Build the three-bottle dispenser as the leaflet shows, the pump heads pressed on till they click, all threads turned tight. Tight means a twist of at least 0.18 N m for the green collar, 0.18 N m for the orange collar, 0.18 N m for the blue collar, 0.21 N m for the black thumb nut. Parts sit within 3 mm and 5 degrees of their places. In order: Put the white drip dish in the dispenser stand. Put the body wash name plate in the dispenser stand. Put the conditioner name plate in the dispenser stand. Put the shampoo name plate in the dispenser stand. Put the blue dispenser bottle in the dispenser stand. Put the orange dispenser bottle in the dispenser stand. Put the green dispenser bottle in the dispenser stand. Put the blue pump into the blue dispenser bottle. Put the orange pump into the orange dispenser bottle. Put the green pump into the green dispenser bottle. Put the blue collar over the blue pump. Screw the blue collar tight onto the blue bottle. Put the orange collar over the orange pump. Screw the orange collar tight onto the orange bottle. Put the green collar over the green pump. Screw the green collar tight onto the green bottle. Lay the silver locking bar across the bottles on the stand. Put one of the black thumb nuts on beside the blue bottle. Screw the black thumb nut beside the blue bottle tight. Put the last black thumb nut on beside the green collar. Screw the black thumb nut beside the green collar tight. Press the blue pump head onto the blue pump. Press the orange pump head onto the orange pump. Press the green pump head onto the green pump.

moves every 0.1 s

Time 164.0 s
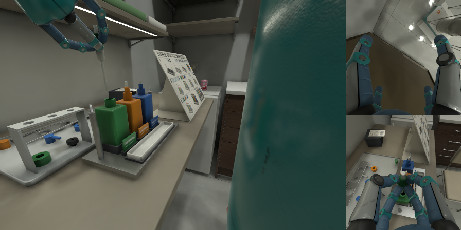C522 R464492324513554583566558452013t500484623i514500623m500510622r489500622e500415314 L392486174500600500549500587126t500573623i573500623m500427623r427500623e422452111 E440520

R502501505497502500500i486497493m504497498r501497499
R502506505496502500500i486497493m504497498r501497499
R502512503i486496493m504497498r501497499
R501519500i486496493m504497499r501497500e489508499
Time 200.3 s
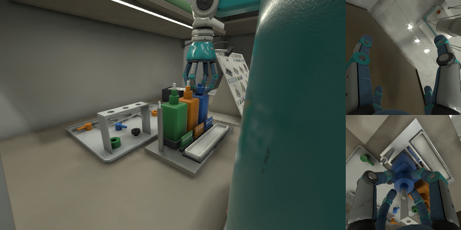C522 R520519360500600499455499410042t500472624i528500624m500527623r472500623e590456343 L392486174500600500549500587126t500573623i573500623m500427623r427500623e422452111 E440520

R501499500500446501500
R501499500500445501500
R501499499500445500500
R500499499500446500500e501501500
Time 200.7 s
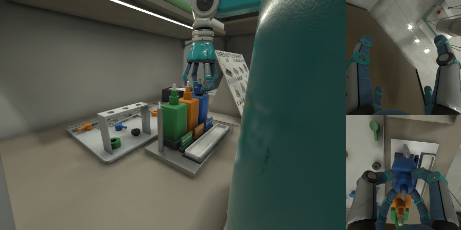C522 R520519361500600499535499406042t500472623i528500624m500527623r472500623e590457343 L392486174500600500549500587126t500573623i573500623m500427623r427500623e422452111 E440520

R500499500500446501500
R501499500500446501500
R501499500500446500500e499502501
R500499500500445500500
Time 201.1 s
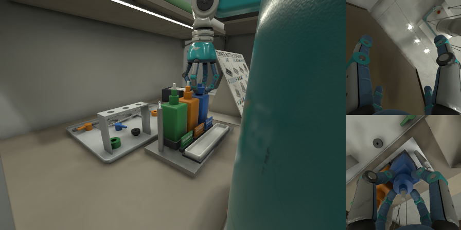C522 R520519361500600499592499461042t500472623i528500624m500527623r472500623e590458344 L392486174500600500549500587126t500573623i573500623m500427623r427500623e422452111 E440520

R500498500500446501500
R501499499500446501500
R501499499500445501500
R500499500500445500500e500502501
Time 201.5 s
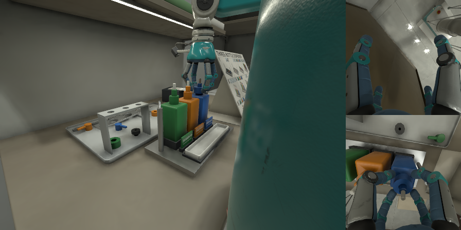C522 R520519360500600499592501540042t500472623i528500624m500527623r472500623e591457343 L392486174500600500549500587126t500573623i573500623m500427623r427500623e422452111 E440520

R500499500500446500500
R500499500500446501500
R501499500499446501500
R500498500500445500500e500502501
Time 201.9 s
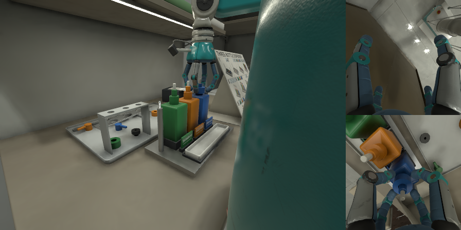C522 R520519361500600499535501594042t500472623i528500624m500527623r472500623e591458344 L392486174500600500549500587126t500573623i573500623m500427623r427500623e422452111 E440520

R500498500500445500500
R500499500500449501500
R501500500500468500500
R501499499500488500500
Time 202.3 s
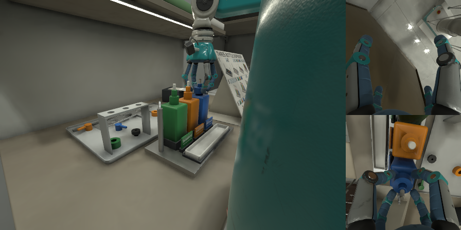C522 R520519361500600499468501595042t500472623i528500624m500527623r472500623e590458344 L392486174500600500549500587126t500573623i573500623m500427623r427500623e422452111 E440520

hold
hold
R500499500500502500500t500505500i495500500m500496500r504500500
R500499500500503500500t500506500i494500500m500495500
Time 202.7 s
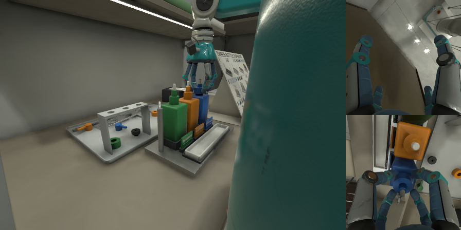C522 R520519361500600499467501594041t500473623i527500624m500527623r473500623e590458344 L392486174500600500549500587126t500573623i573500623m500427623r427500623e422452111 E440520

R500499500500504500500t500506500i494500500r504500500
R500499500500508500500t500506499i494500499m500495500r504500500
R501499500500525500500i494500499m500495500r504500500
R501499500500544500500t500500499i499500500m500499500r504500500e502502499
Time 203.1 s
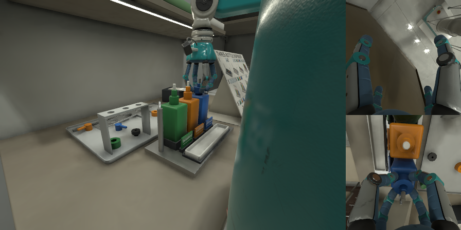C522 R520519361500600499486501599031t500479623i521500623m500523624r477500623e590458344 L392486174500600500549500587126t500573623i573500623m500427623r427500623e422452111 E440520

R501499499500553499500t500503498i495500498m500495498r504500498
R500499500500555499500t500509497i488500495m500488495r511500496
R500499500500555500500t500514494i482500491m500482491r517500492e500501500
R501499500500555500500i481500491m500482491r517500492
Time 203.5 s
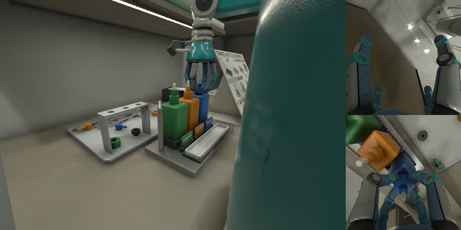C522 R520519361500600499561501579028t500480623i520500623m500522623r478500623e590458344 L392486174500600500549500587126t500573623i573500623m500427623r427500623e422452111 E440520

R501499499500555499500i482500491r517500492
R500499499500556499500
R500498500501555499500e501502500
R501499500501555499500
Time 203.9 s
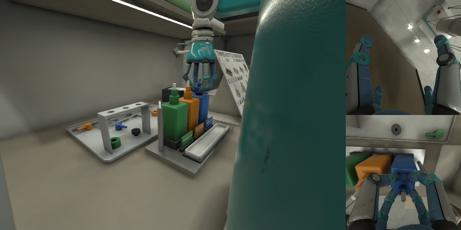C522 R520519361500600499600500509028t500480623i520500623m500521623r478500623e590458344 L392486174500600500549500587126t500573623i573500623m500427623r427500623e422452111 E440520

R501499499500555500500
R500499499500555500500
R500499500500555499500
R500499500500555499500e500502501
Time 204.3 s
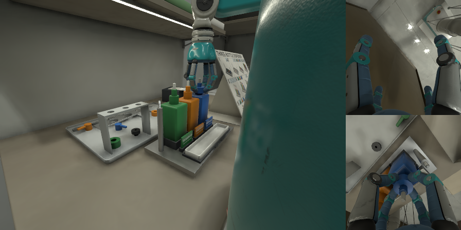C522 R520519360500600499575499433028t500480623i520500623m500521623r479500623e590457343 L392486174500600500549500587126t500573623i573500623m500427623r427500623e422452111 E440520

R500499500500555500500
R501498500500555500500
R501499499500555499500
R500499499500555499500
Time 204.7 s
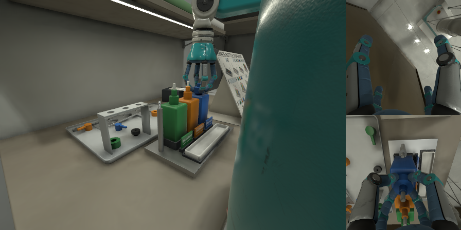C522 R520520361500600499502499400028t500480623i520500623m500521623r479500623e590457343 L392486174500600500549500587126t500573623i573500623m500427623r427500623e422452111 E440520

R500499500500555499500e499501501
R500499500500553500500
R500499500500491500500
hold
